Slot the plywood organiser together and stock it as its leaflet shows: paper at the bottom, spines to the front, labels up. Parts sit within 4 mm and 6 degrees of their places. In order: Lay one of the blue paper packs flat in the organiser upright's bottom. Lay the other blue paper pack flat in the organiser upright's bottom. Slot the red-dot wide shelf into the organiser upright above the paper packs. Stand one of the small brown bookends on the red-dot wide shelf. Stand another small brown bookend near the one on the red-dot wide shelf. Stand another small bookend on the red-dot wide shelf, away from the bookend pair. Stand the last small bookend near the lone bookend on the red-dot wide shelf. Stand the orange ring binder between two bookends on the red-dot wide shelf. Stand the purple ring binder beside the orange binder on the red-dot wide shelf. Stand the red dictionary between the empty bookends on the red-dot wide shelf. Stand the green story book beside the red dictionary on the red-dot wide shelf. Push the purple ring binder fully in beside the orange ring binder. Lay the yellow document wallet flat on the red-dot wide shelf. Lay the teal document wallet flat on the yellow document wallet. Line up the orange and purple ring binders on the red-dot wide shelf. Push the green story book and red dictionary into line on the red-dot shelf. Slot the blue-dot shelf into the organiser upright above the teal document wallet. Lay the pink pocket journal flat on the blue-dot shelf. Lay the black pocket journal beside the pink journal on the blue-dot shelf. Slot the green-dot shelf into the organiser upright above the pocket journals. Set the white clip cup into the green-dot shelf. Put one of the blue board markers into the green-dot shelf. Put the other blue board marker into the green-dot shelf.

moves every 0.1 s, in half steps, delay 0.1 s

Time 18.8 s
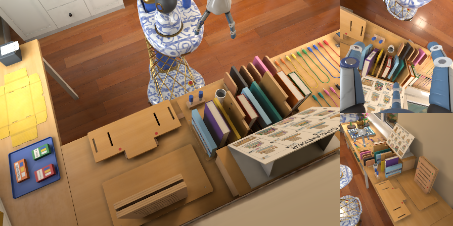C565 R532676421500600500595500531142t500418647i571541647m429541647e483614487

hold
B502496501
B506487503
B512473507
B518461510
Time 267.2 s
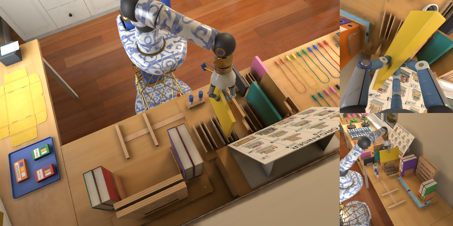C565 R535702355510597480596496527008t500479646i507505642m493504641e459633409

R463408465488530482500
R461414459488530482500
R457420458486530481500
R453426456484530480500
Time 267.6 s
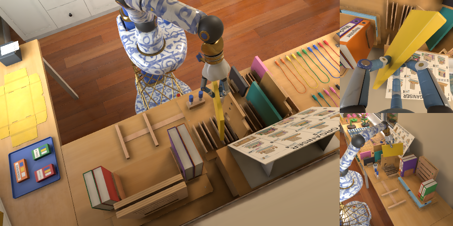C565 R529684349517594470598485509008t500480646i506505642m493505642e453626418

R450432455483530480500
R446436449482530481500e479486530
R440438446482528481500
R435442442483528480500
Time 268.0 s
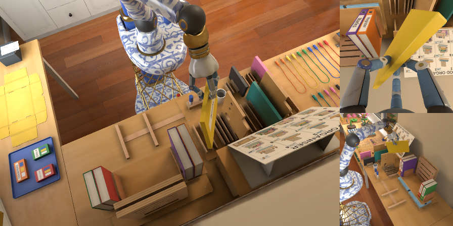C565 R517668337522586454594469488008t500479646i506505642m493505642e449622426

R429446442480526481500
R424452438479524483500
R421458436482524481500
R419466435482522481500
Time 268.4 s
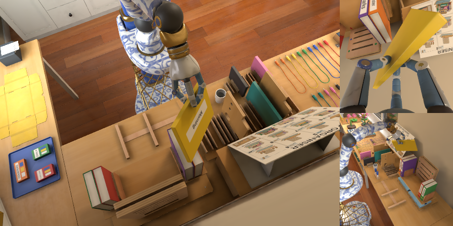C565 R503656324523576439585454476008t500479646i506505642m493505642e445621431

R414478436479520483500
R413490439479520483500e470504505
R410512445479520483500
R411534454477518482500
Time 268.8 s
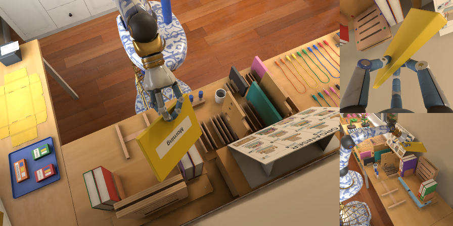C565 R485651310522563426574440470009t500479646i506505642m493505642e440621431

R417558469476518479500
R426578486476518479500
R439594505476516479500
R450600520476512479500
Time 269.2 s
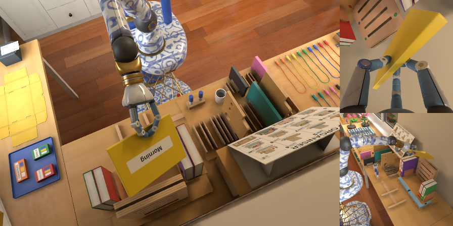C565 R467661303519548414560425472009t500479646i506505642m493505642e436621435

R457600534479510478500
R460598537481508479500
R463598541481508479500
R464598544481506479500
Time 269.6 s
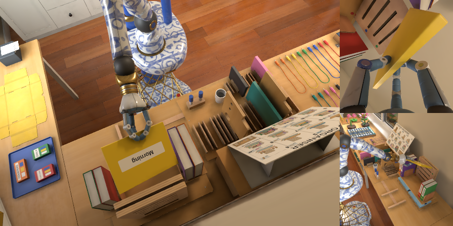C565 R458682308519531407546413481009t500479646i507505642m493505642e439620436

R466596544481504479500
R468596545481502479500e422554439
R469596548481500479500e408570435
R468594550482500477500
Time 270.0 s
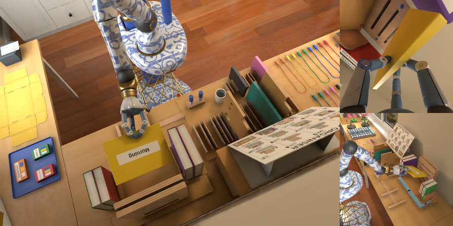C565 R450703318519515403531405491009t500479646i507505642m493505642e428627426

R469592552484498476500
R469592552484496476500
R472590551486494477500
R473584547488494477500
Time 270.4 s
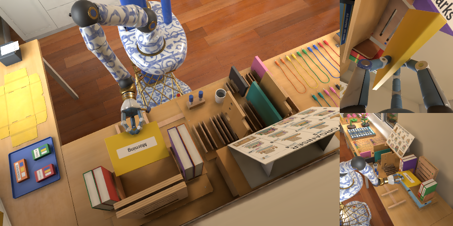C565 R444722329521501402515401503009t500479646i507505642m493505642e409647414

R479566539490494483500
R484548528493496486500e456574497
R492524514
R496506505497498497500
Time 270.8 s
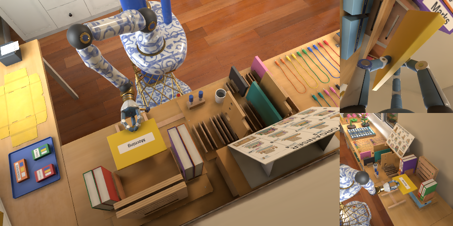C565 R440737338524491403501400509009t500479646i507505642m493505642e396666410

hold
hold
hold
R509508478498500499500
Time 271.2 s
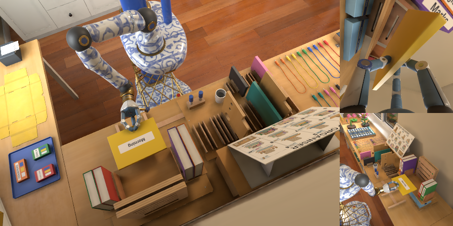C565 R439738338525490404500401510009t500479646i507505642m493505642e395668410

R517516455496502498500
R523522440495502496500
R525522441495502496500
R522520448495500496500
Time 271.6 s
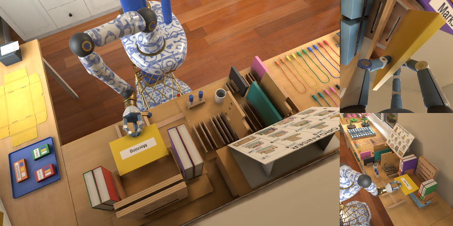C565 R442741331524488404498401512009t500479646i507505642m493505642e397674405

R515516459
R509508478498500499500
R503502493
hold
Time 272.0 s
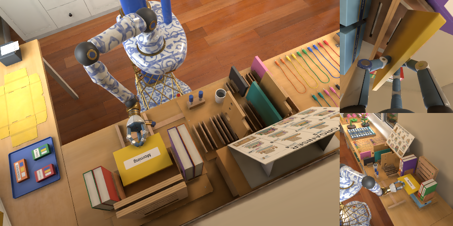C565 R446744322524485404497401514009t500479646i507505642m493505642e400680400

hold
hold
R505510487
R511520474
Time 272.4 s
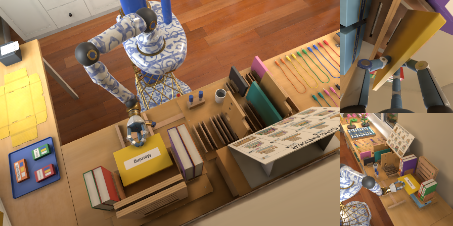C565 R446744322524485404497401514009t500479646i507505642m493505642e400680400

R512526471
R509524478
R506522485502500501500
R505518489
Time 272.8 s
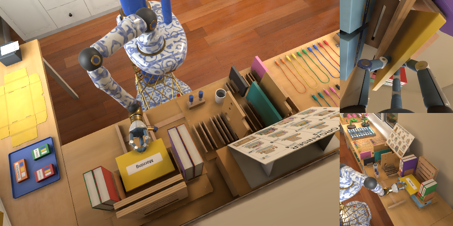C565 R448749317524485404497401515009t500479646i507505642m493505642e402685397

R502510494
hold
hold
hold
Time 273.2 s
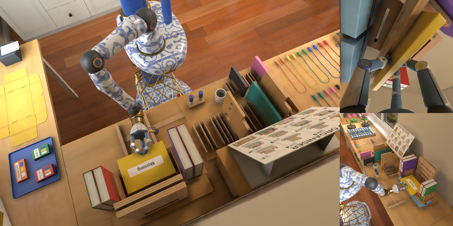C565 R449752315524486404497401514009t500479646i507505642m493505642e403687396

hold
Rt500515493i498495498m503495497
Rt500499500i499500500m501500500
Ri501500500m499500500
R500500500t500499500i502500500m498500500
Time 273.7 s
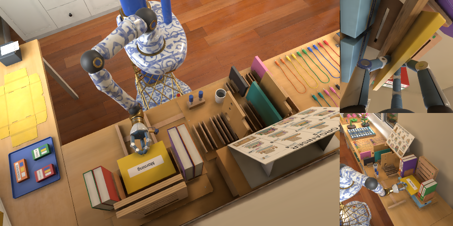C565 R449752315524486404497401514010t500479646i507506643m493506642e403687396

Rt500499499i503501500m497500500
Rt500499499i503501500m497501500
Rt500494500i511506502m489506502
Rt500493500i512506503m488506503
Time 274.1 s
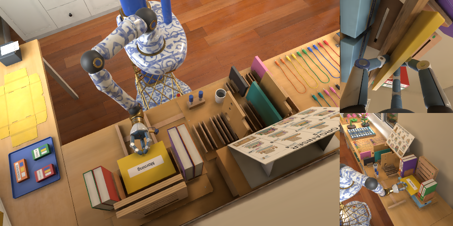C565 R449752315524486404497401514017t500475646i510507643m490507642e403688396

Rt500496500i511505503m489506503
Rt500501500i507503502
Ri504502501m496502501
Rm498501501
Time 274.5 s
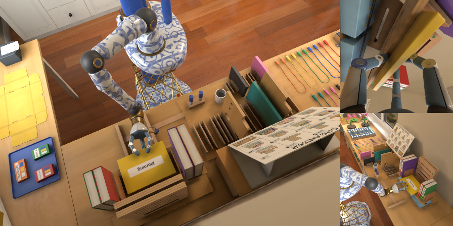C565 R449752315524486404497401514037t500471646i522513646m478513646e403688396

Ri502501501
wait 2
R491500520t500494500i506503500m494503500
R483500541t500488500i510506500m489506500
R478500547502500501500t500484500i514508500m486508500
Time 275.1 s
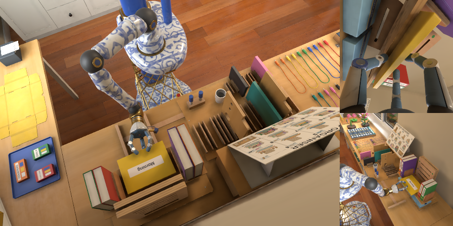C565 R448752318524486404497401514045t500469646i526515647m474515646e403687396

R480502542504498502500m489506500
R485506524511494505500
R489510506517492507500
R493512497519490506500m499501500
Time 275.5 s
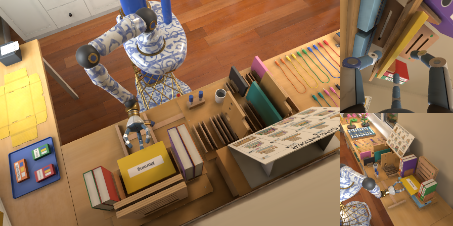C565 R444753325527492404499400508072t500455646i538522647m462522647e399683400

R493512495521490507500
R493512497521490507500
R493510497521490507500
R493510495521490507500e507466509
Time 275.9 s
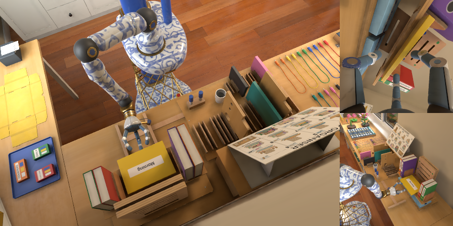C565 R443756324534507406504400494073t500455646i539522647m461522646e401675401

R495510496518490508500
R498508490513494505500
R506504481507496503500
R512500472
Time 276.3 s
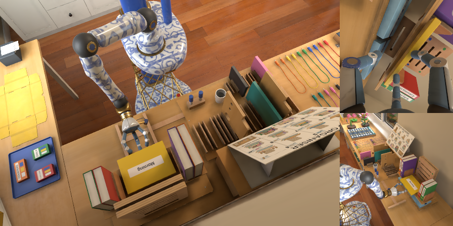C565 R442759323538519410508402483073t500455646i539522647m461522646e402669402

R516500468
R517500464
R515500465
R512498472
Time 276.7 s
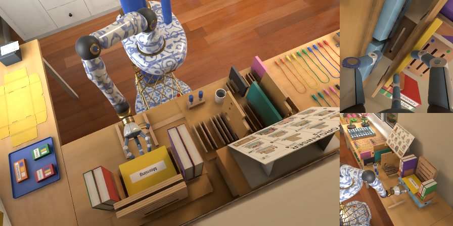C565 R445759316539520410509402482073t500455646i539522647m461522646e405670399

R510498482
R504498491
R501498498
R495500511
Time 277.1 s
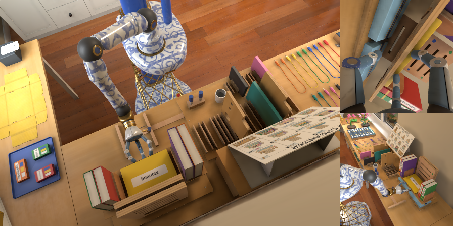C565 R447759312539520410509402482073t500455646i539522647m461522646e407671398

R491500520
hold
R498500506
hold
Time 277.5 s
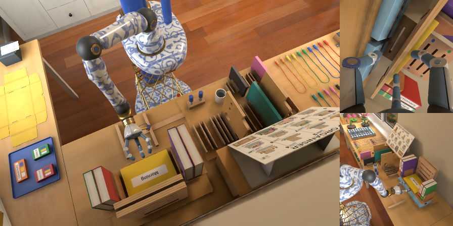C565 R446759315539520410509402482073t500455646i539522647m461522646e406670399

hold
hold
R496488520502498501500t500501500i499500500
R498474540505496504500t500506500i492496499m507496499
R524456547508490512500t500502500i498499500m502499500
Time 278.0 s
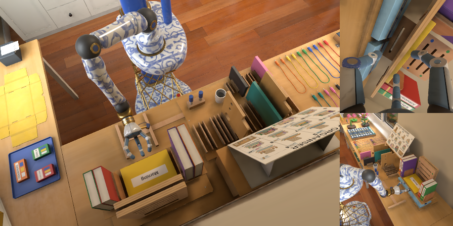C565 R445757318539521410510402481073t500455646i538522647m461522646e406669400

R554446542512482518500t500506500i495497500m506497500
R572440541512476523500t500510500i492495500m508495500
R577440543510476524500t500512500i490494500m510494500
R583442546509474525500t500511500i491494500m509494500
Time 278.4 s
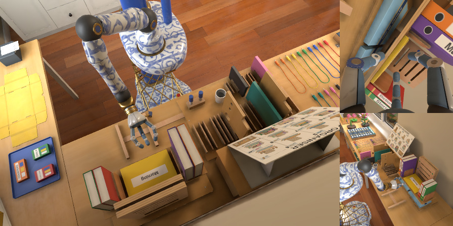C565 R456746327546533418525406476054t500465646i530518647m469518646e413652405

R585446547506474526500t500506499i492495498m508495498
R585450545502472525500t500501500i499499500m501500500
R586452543501472524500t500502499i496498499m503499499
R588456539498472525500t500510497i488493495m511494496
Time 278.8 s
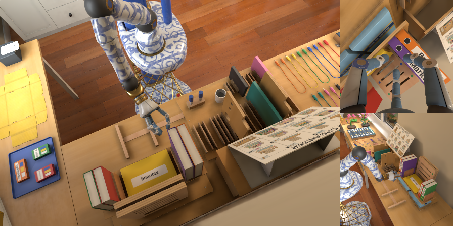C565 R471737336553544427544413479037t500472646i523513646m477513645e427635414

R591460536496470524500t500501500i498499500m501499500
R593464533496470524500t500506499i493496498m507496498
R593466531494470524500t500495502i507504503m494503503
R595468532492472523500
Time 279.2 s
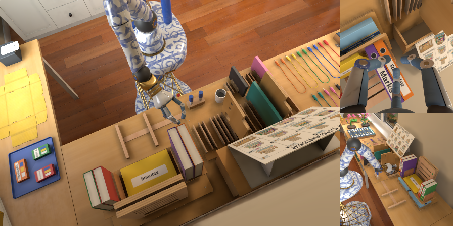C565 R493727345558554439564423494024t500478645i516509644m483510644e440625423

R596470530492472523500
R598470531491470520500
R600472531491470520500
R599474533491472520500
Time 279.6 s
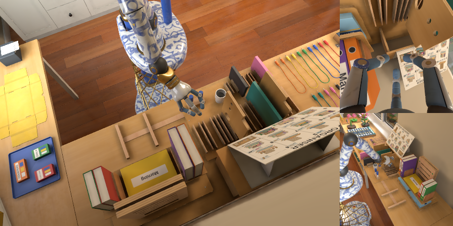C565 R513721351561560448575435513037t500473646i523513646m477513647e449621429

R598474535493474521500e519496506
R599476538493474521500e509502495
R598480539495474522500
R600482540495474522500
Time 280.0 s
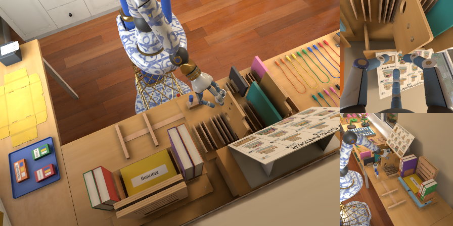C565 R535717359560567457580449531037t500473646i523513646m477513647e454620431

R595478536498478521500
R598486539503478523500
R599498542509478525500
R594516535515482526500
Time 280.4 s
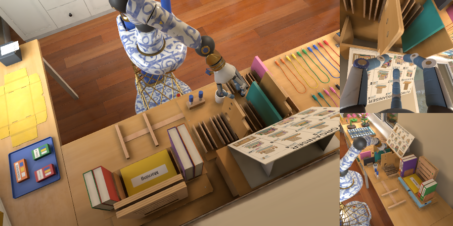C565 R555714368554577467581462545037t500473646i523513646m477513647e450629414

R586534528520486526500
R581552519525492524500
R577564513528494521500
R573568511526498515500
